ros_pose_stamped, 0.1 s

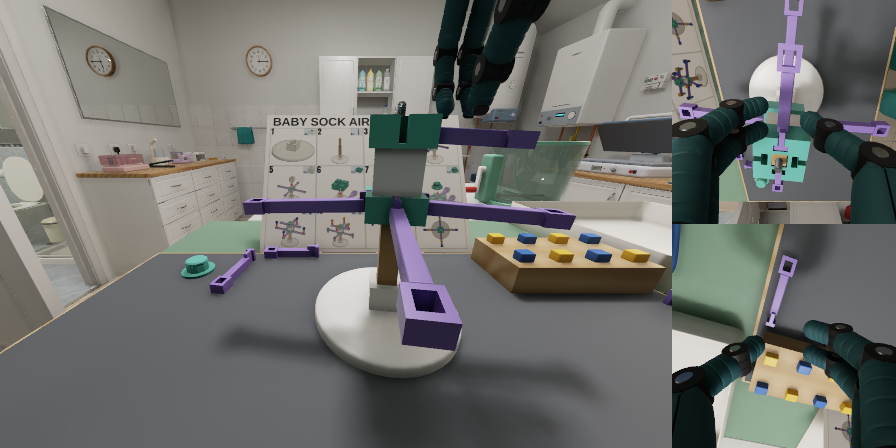R 409 -422 144, 0 -1 -100, -35 94 0, 31, tips 0 -25 145, 12 24 147, -12 24 147. L 416 -113 247, 5 -1 -100, -99 11 -5, 26, tips 0 22 145, 12 -21 146, -12 -21 147. Base. Head 0 20. Camera 201 0 210, 94 0 -34, 0 -100 0
right_pose: {position: {x: 0.4091, y: -0.4221, z: 0.1442}, orientation: {x: 0.176, y: -0.984, z: 0.002, w: 0.003}}
right_gripper: {position: 0.0312}
right_thumb: {thumb_x: 0.0000, thumb_y: -0.0245, thumb_z: 0.1452}
right_index: {index_x: 0.0115, index_y: 0.0239, index_z: 0.1467}
right_middle: {middle_x: -0.0115, middle_y: 0.0238, middle_z: 0.1467}
left_pose: {position: {x: 0.4165, y: -0.1131, z: 0.2474}, orientation: {x: -0.665, y: 0.747, z: -0.018, w: 0.014}}
left_gripper: {position: 0.0256}
left_thumb: {thumb_x: 0.0000, thumb_y: 0.0221, thumb_z: 0.1453}
left_index: {index_x: 0.0115, index_y: -0.0207, index_z: 0.1464}
left_middle: {middle_x: -0.0115, middle_y: -0.0207, middle_z: 0.1466}
base: {forward: 0.0000, left: 0.0000, turn_left: 0.000}
head: {pan: 0.000, tilt: 0.351}

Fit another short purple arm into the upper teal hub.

right_pose: {position: {x: 0.4021, y: -0.4321, z: 0.0982}, orientation: {x: 0.037, y: -0.999, z: 0.002, w: 0.003}}
right_gripper: {position: 0.0237}
right_thumb: {thumb_x: 0.0000, thumb_y: -0.0235, thumb_z: 0.1452}
right_index: {index_x: 0.0115, index_y: 0.0219, index_z: 0.1467}
right_middle: {middle_x: -0.0115, middle_y: 0.0218, middle_z: 0.1467}
left_pose: {position: {x: 0.4174, y: -0.0791, z: 0.2724}, orientation: {x: -0.745, y: 0.666, z: -0.017, w: 0.010}}
left_gripper: {position: 0.0269}
left_thumb: {thumb_x: 0.0000, thumb_y: 0.0223, thumb_z: 0.1452}
left_index: {index_x: 0.0115, index_y: -0.0215, index_z: 0.1464}
left_middle: {middle_x: -0.0115, middle_y: -0.0215, middle_z: 0.1466}
base: {forward: 0.0000, left: 0.0001, turn_left: 0.000}
